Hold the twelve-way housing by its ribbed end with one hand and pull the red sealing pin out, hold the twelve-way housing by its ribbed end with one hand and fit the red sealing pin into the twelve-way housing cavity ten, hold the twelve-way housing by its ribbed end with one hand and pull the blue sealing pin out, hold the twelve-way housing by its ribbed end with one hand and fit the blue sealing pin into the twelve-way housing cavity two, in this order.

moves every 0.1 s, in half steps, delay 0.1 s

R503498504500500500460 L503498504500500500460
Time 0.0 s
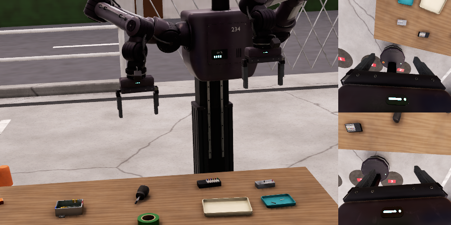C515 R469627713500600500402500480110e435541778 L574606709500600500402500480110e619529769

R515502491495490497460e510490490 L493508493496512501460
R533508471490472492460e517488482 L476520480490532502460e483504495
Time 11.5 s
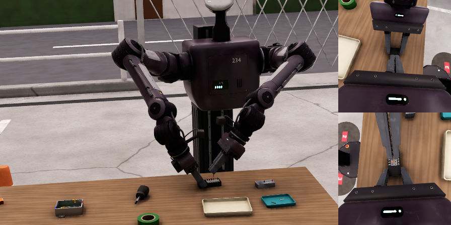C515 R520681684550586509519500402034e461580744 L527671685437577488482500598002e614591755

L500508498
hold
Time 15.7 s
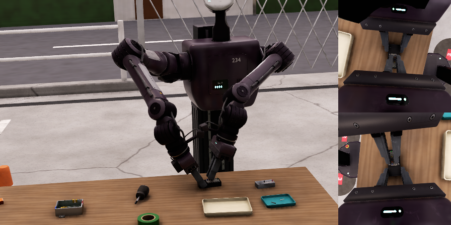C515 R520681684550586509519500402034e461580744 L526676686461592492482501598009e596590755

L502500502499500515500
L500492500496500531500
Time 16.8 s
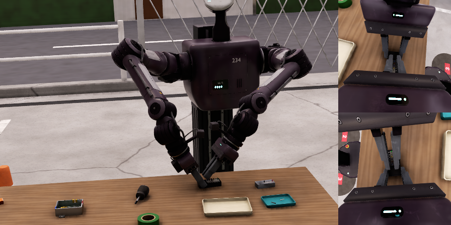C515 R520681684550586509519500402034e461580744 L522675686437577488481500598009e611597754

L502504502
L502508502500500500497
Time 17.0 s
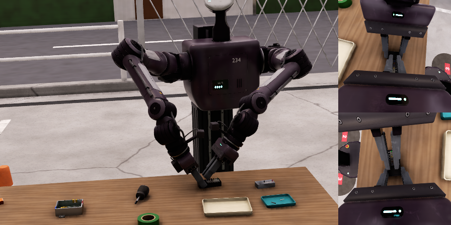C515 R520681684550586509519500402034e461580744 L522675686437577488481500598009e611597754

L502506502
L500502502500500500497
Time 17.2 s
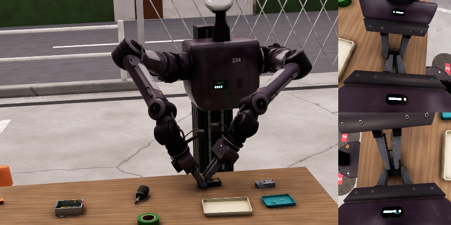C515 R520681684550586509519500402034e461580744 L522676686437577488481500598009e611597754

L500500502500500500497
hold
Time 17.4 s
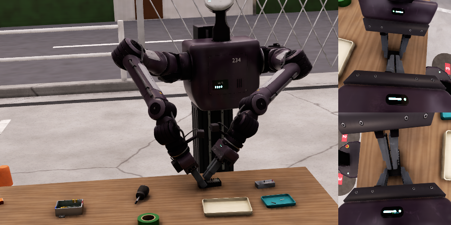C515 R520681684550586509519500402034e461580744 L522676686437577488481500598003e611597754

hold
L502500502500500500504
L502500502500500500504
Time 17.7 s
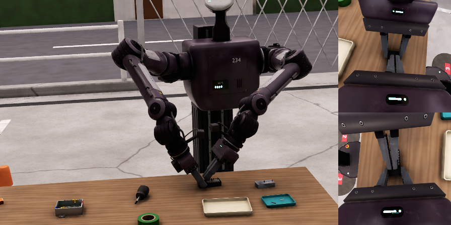C515 R520681684550586509519500402034e461580744 L522676686437577488481500598003e611597754

hold
hold
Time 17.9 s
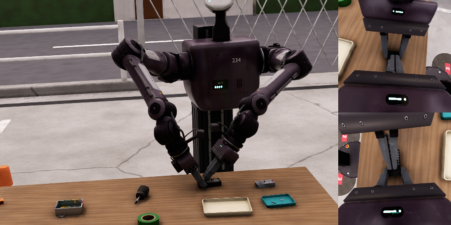C515 R520681684550586509519500402034e461580744 L522676686437577488481500598002e611597754

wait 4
L502496502
L502492502
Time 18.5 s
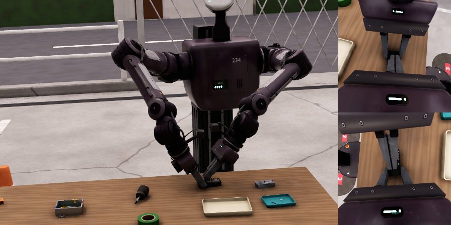C515 R520681684550586509519500402034e461580744 L522676686437577488481500598002e611597754

L502486502
L502480502
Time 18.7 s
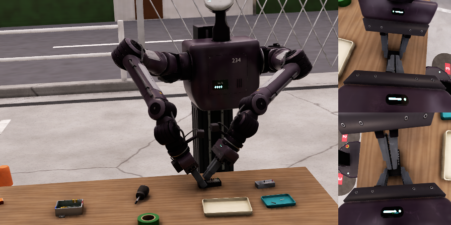C515 R520681684550586509519500402034e461580744 L522676686437577488481500598002e611597754

L502478502
L507480503
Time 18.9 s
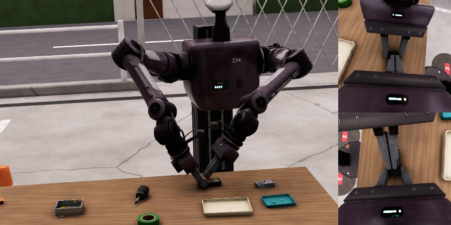C515 R520681684550586509519500402034e461580744 L522674686437577488481500598002e611596754

L517486503
L527492505
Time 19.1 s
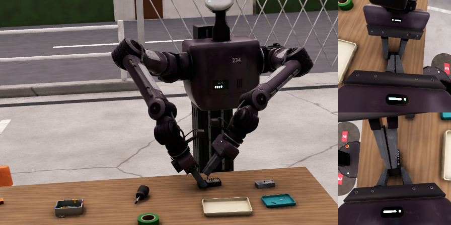C515 R520681684550586509519500402034e461580744 L523672686437577488481500598002e612595754

L530500506
L526504507
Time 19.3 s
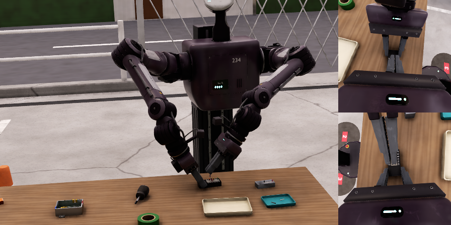C515 R520681684550586509519500402034e461580744 L525671686437577488481500598002e615594754

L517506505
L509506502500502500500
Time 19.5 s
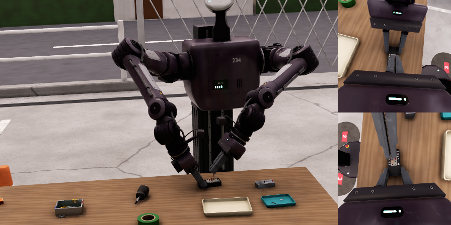C515 R520681684550586509519500402034e461580744 L528671687437577488481500598002e618594755

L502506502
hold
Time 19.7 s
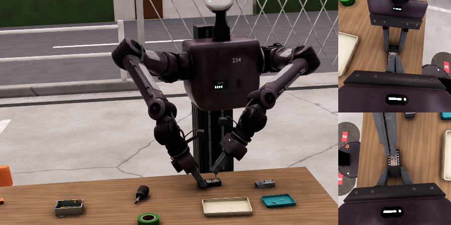C515 R520681684550586509519500402034e461580744 L529672687437577488482500598002e618594755

hold
hold
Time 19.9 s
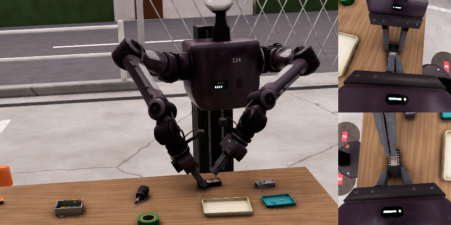C515 R520681684550586509519500402034e461580744 L529672687437577489482500598002e618594755

hold
L500504500
L500506500
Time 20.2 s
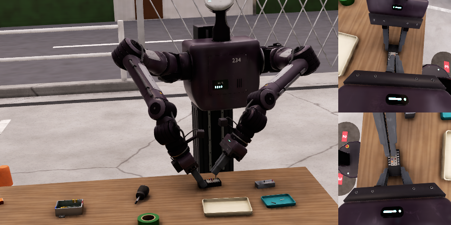C515 R520681684550586509519500402034e461580744 L529672687437577489482500598002e618594755

L500506502
L500506502
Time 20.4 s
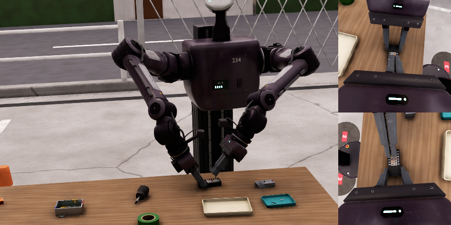C515 R520681684550586509519500402034e461580744 L529673687437577489482500598002e618595755

L500506502
L502506502e494500499
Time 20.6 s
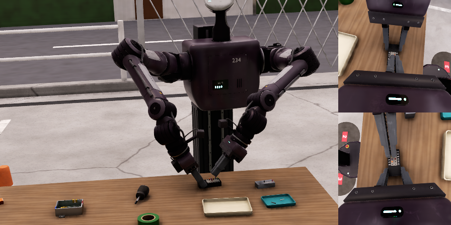C515 R520681684550586509519500402034e461580744 L529674687437577489482500598002e618595754

hold
hold
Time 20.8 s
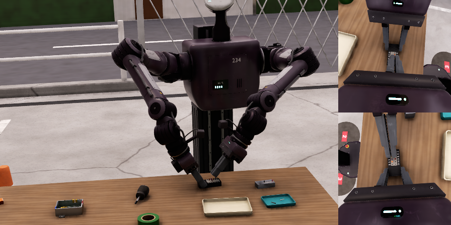C515 R520681684550586509519500402034e461580744 L529674687437577489482500598002e618595755

hold
L502506502500500502500
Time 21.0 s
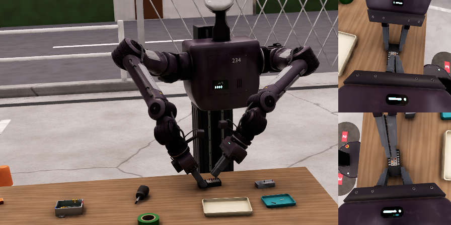C515 R520681684550586509519500402034e461580744 L529674687437577488482500598002e618595755

L502510502498500502500
L504512501
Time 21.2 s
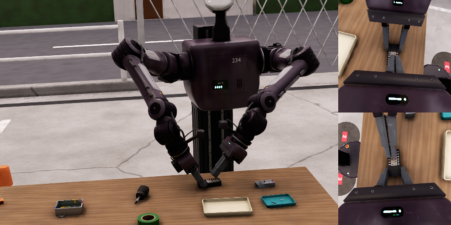C515 R520681684550586509519500402034e461580744 L529674687437576488482500598002e618595755

L502514502
L504516501
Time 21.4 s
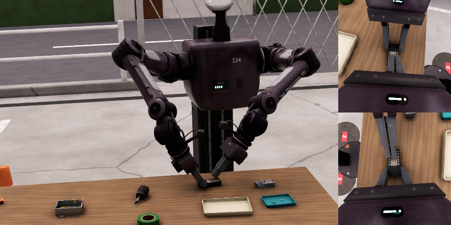C515 R520681684550586509519500402034e461580744 L529675687435575488482501598002e618596755

L505516503
hold
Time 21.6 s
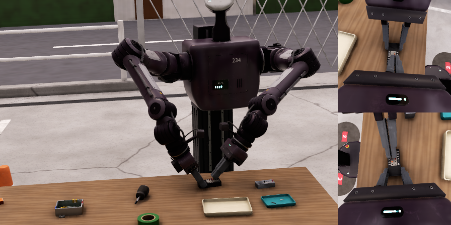C515 R520681684550586509519500402034e461580744 L529676687436575488482501598002e618596754

hold
R499510504 L502508502
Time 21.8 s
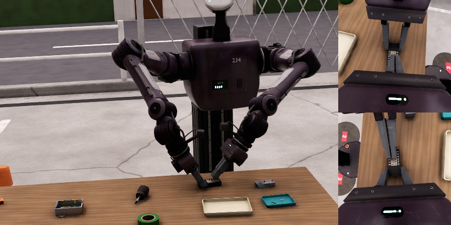C515 R520681684550586509519499402034e461580744 L529676687435575487482501598002e619597754

R498502502500500502522 L502504500502498498510
R500500502 L502504500502498500508
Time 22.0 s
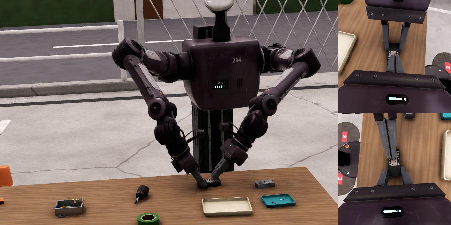C515 R520681684550586509519500402034e461580744 L529676687435575488482501598002e619597754

hold
L502504502500500498500
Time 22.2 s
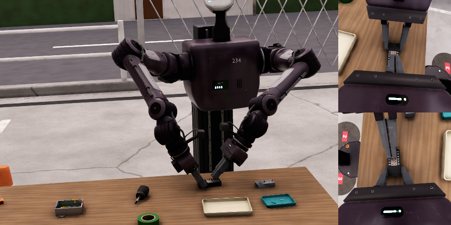C515 R520681684549586509519500402044e461580744 L529676687435575488482500598002e619596755

hold
hold
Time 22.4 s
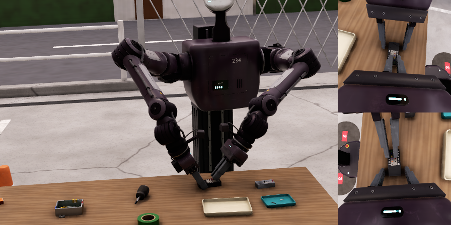C515 R520681684549587509519500402056e461580744 L529677687436576488482500598010e619597754

R501494504 L502496502
R501484504 L502484502
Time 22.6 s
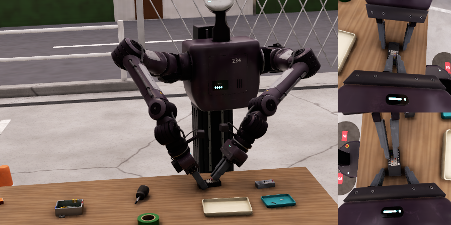C515 R520681684549587509519500402056e461579744 L529677687436576488482500598010e618596754

R498472502 L505470503500500500540
R490452500 L513450505
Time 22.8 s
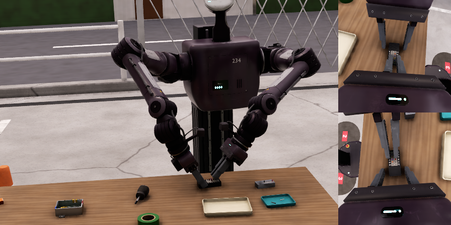C515 R520679684549587509519500402056e461579745 L529676687436576488482500598010e619596755

R479434498 L524436507
R465422497 L539424511
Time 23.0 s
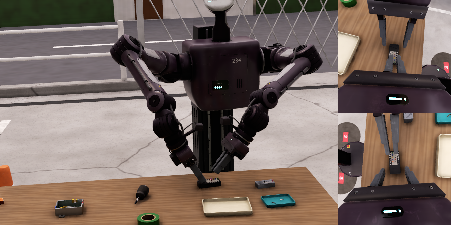C515 R518673684549587509519500402056e460576747 L531669687436576488482500598015e620593755

R454422495 L549422513e537452521
R450428494 L551426512
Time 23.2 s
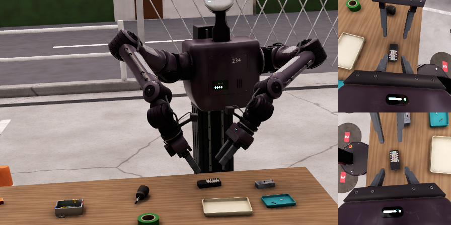C515 R514664683549587509518500402056e458572750 L536660688436576488482500598044e625588757

R454442493 L547440511
R468462494 L534462507
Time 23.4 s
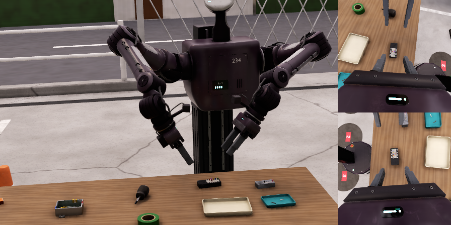C515 R508657682549587509518499402056e457569753 L541653689436576488482500598050e629582760

R483478497 L521480504
R492492502 L509492504
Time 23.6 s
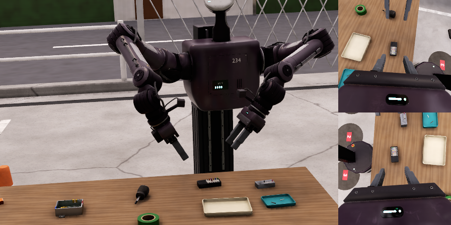C515 R505653682549587509518500402056e457567754 L544650690436576488482500598050e633580762

hold
hold
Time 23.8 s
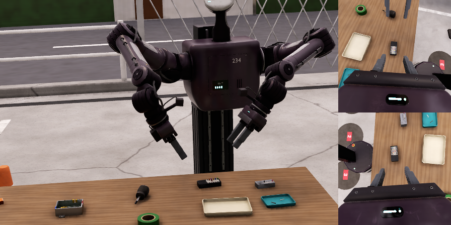C515 R504653681549587509519500402056e457567755 L545649690436576488482500598050e633580763

hold
hold
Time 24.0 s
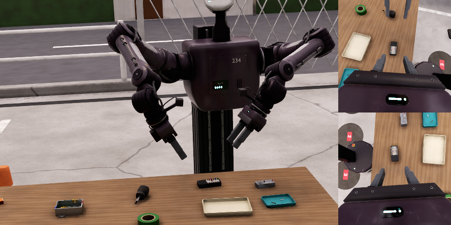C515 R504653682549587509519500402056e457567755 L545649690436576488482500598050e633580763

hold
R502498502
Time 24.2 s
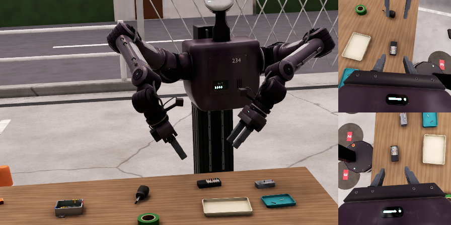C515 R504653682549587509519500402056e457567755 L545649690436576488482500598050e633580763

hold
hold
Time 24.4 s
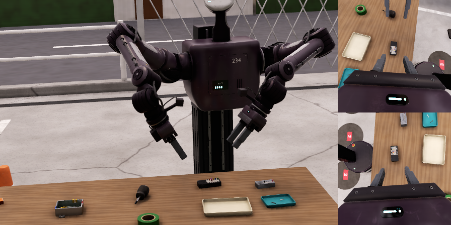C515 R505653681549587509519500402056e457567755 L545649690436576488482500598050e633580763

R503498504
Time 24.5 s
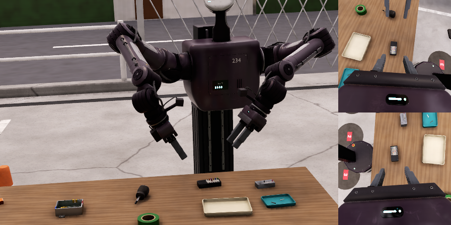C515 R505653681549587509519500402056e457567755 L545649690436576488482500598050e633580763

hold
hold
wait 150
done
